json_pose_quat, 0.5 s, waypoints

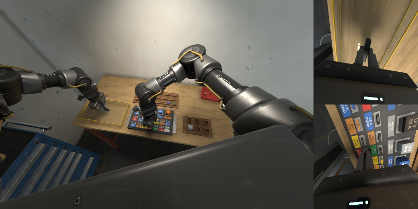R 400 -42 25, 0 0 -100, 92 -40 0, 4. L 583 249 35, 0 0 -100, 92 -39 0, 13. Base. Head -14 56. Camera 120 -17 660, 54 -14 -83, -24 -97 0
{"right": {"position": [0.400, -0.042, 0.025], "rotation": [0.001, -0.835, -0.550, -0.001], "gripper": 0.004}, "left": {"position": [0.583, 0.249, 0.035], "rotation": [0.000, -0.835, -0.551, 0.000], "gripper": 0.013}, "base": [0.000, 0.000, 0.000], "head": [-0.245, 0.976]}

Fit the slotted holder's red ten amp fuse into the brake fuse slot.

{"right": {"position": [0.398, -0.046, 0.013], "gripper": 0.000}, "left": {"position": [0.583, 0.249, 0.036], "gripper": 0.000}}
